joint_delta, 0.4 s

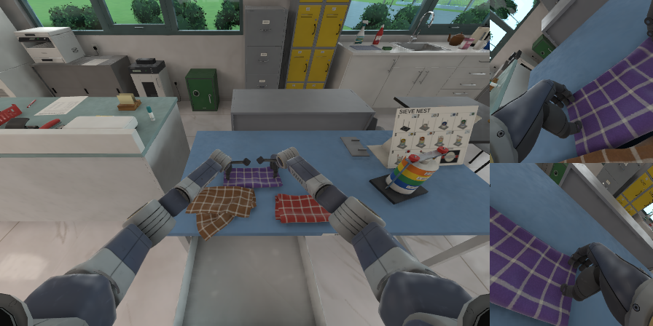R joints 10 60 -59 32 34 -42 24, 729 -144 822, 4 1 -100, 100 3 4, 44, tips 15 18 124, 21 76 125, 4 76 126, -13 76 122, -28 78 109. L joints 2 58 -54 34 20 -47 38, 715 82 823, 4 0 -100, -100 -3 -4, 43, tips 14 -18 124, 21 -76 125, 4 -76 125, -13 -77 122, -27 -78 109. Torso joints 612. Base. Head 0 44. Camera 117 0 1477, 72 0 -70, 0 -100 0

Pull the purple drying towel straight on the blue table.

R481499507458509528486499t500500500i500500500m500500500r500500500l500500500 L483501504457503531496501t501501500i500500500m500500500r500500500l500500500 B500500500
